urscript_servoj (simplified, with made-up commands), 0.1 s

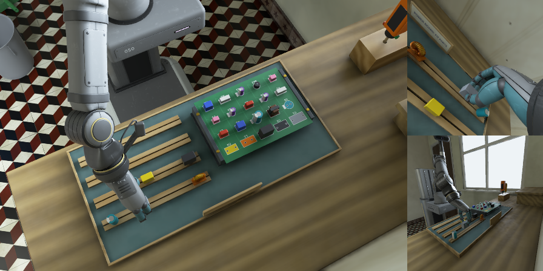R joints 17 37 -9 87 45 28 -59, 587 -171 66, 0 0 -100, 100 1 0, 15, tips 13 26 104, 20 54 105, 5 53 105. Torso joints 538. Base. Camera 778 -122 796, -34 17 -92, 44 90 1
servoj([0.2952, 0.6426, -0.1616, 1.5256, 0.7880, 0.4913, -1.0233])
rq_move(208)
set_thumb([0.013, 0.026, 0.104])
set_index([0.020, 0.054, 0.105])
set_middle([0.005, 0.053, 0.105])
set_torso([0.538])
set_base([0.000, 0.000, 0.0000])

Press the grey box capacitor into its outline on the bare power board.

servoj([0.1301, 0.5232, -0.2134, 1.6454, 0.7122, 0.4444, -0.8621])
rq_move(255)
set_thumb([0.014, 0.039, 0.100])
set_index([0.019, 0.048, 0.103])
set_middle([0.005, 0.047, 0.102])
set_base([0.000, 0.000, -0.0004])
